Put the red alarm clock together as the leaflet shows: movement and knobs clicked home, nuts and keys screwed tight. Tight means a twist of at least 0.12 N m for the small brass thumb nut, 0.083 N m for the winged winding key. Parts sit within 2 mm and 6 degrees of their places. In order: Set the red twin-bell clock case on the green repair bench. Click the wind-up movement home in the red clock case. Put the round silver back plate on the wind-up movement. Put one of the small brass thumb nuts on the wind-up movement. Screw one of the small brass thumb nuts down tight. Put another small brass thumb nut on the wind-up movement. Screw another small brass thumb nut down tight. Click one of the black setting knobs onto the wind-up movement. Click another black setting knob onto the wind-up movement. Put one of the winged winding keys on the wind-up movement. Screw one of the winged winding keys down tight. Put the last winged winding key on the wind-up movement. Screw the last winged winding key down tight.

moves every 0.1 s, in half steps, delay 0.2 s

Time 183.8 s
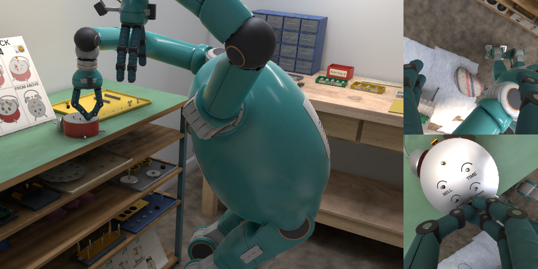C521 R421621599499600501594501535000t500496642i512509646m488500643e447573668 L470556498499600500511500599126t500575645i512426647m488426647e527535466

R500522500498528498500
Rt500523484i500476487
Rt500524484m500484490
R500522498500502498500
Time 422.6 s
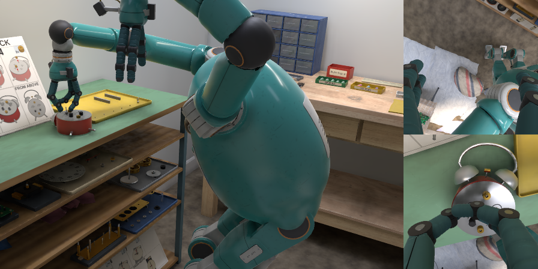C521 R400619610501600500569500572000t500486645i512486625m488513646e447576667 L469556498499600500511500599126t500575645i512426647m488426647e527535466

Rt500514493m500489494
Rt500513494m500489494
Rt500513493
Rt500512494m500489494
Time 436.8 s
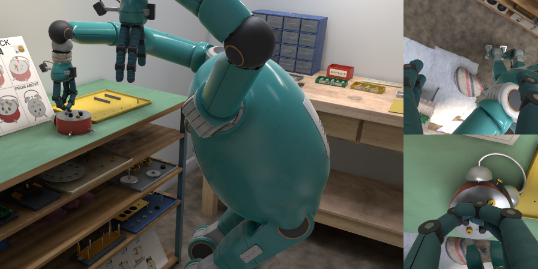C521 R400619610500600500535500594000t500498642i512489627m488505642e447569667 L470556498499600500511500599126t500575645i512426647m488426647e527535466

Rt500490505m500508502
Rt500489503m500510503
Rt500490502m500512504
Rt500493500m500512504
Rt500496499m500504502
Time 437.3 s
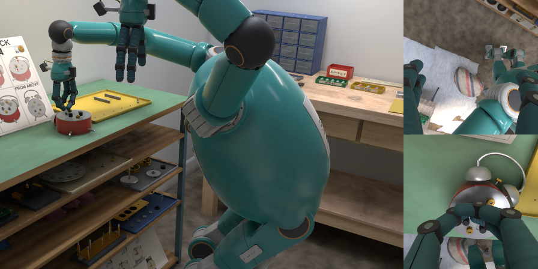C521 R400619610500600500535500594000t500491645i512487626m488511644e447569667 L469556498499600500511500599126t500575645i512426647m488426647e527535466

Rt500499499m500500501
Rt500501499m500497500
Rt500500501
Rt500499501
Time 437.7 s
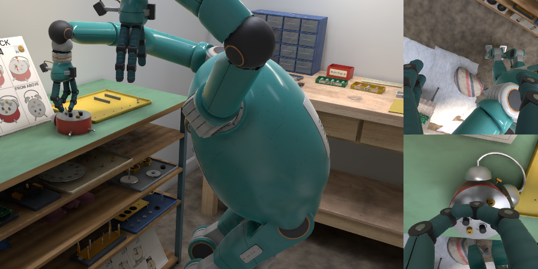C521 R400619610500600500535500594000t500485644i512486624m488517647e447569667 L469556498499600500511500599126t500575645i512426647m488426647e527535466

hold
hold
R500488500
R500480500500492500500
R500482498500454500500
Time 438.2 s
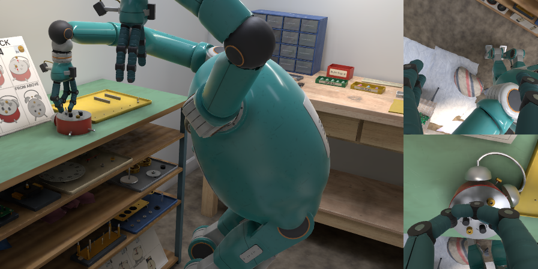C521 R400618610500600500535500594000t500484646i512486624m488515647e447569667 L469556498499600500511500599126t500575645i512426647m488426647e527535466

R500492498500412500500
R500498498500392500500e498504498
R501500496500388500500
R503498494500386500500
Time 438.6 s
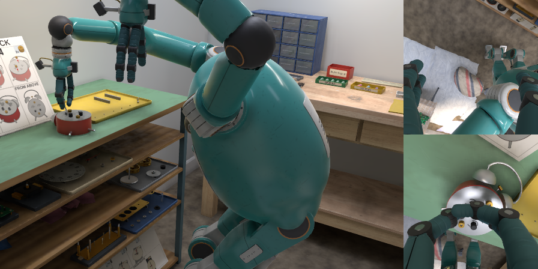C521 R400616609500600500482500598000t500484646i512486624m488515647e447569666 L469556498499600500511500599126t500575645i512426647m488426647e527535466

R503500494500388500500e499502496
R504500497502388500500
R504500499502388500500
R506500499500386500500
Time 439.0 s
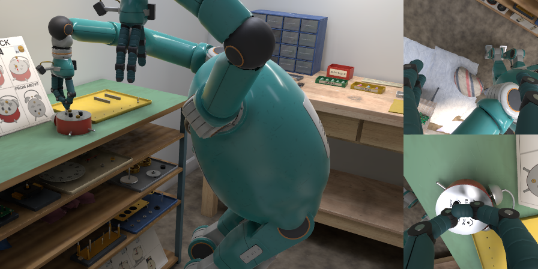C521 R401616608500600500410500543000t500484646i512486624m488515647e447570665 L469556498499600500511500599126t500575645i512426647m488426647e527535466

R506500501500386500500e499504504
R504500503500388500500
R504500503500388500500
R506502503500388500500e499502504
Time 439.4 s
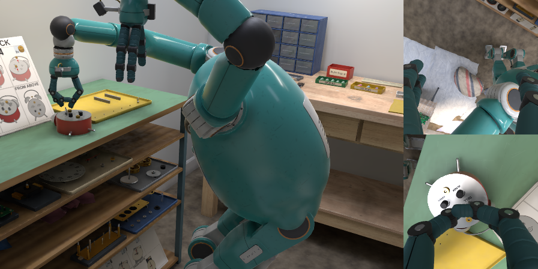C521 R402616608500600500404500471000t500484646i512486624m488515647e447571666 L470556498499600500511500599126t500575645i512426647m488426647e527535466

R504500503500388500500
R503500504502388500500
R503500504502388500500
R501500504500388500500e501504506
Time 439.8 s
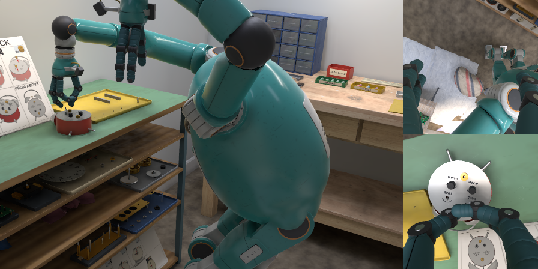C521 R403616609500600500457500410000t500484646i512486624m488515647e447572667 L470556498499600500511500599126t500575645i512426647m488426647e527535466

R499500506500388498500
R499500506502388498500
R497498504502386500500e502502502
R497502504500386500500
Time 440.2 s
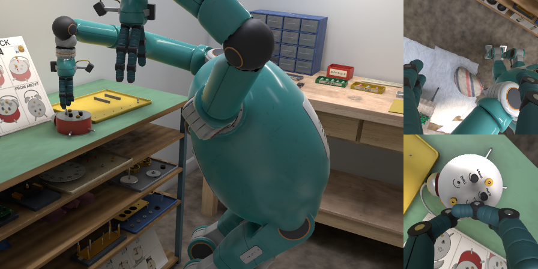C521 R403616610500600500538500408000t500484646i512486624m488515647e447574668 L470556498499600500511500599126t500575645i512426647m488426647e527535466

R495502505500388500500
R494502503500388500500e502500502
R494500501500386500500
R494498499500388500500
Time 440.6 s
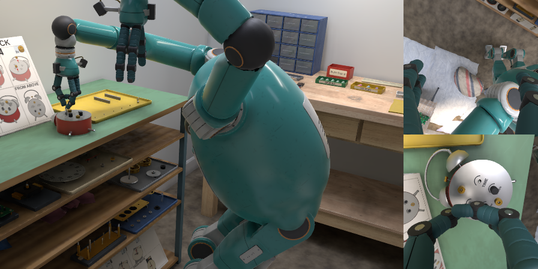C521 R402616611500600500597500477000t500484646i512486624m488515647e447574668 L469556498499600500511500599126t500575645i512426647m488426647e527535466

R496500499502388500500
R496500499502388502500e497500494
R496502497500394500500
R496510497500434500500
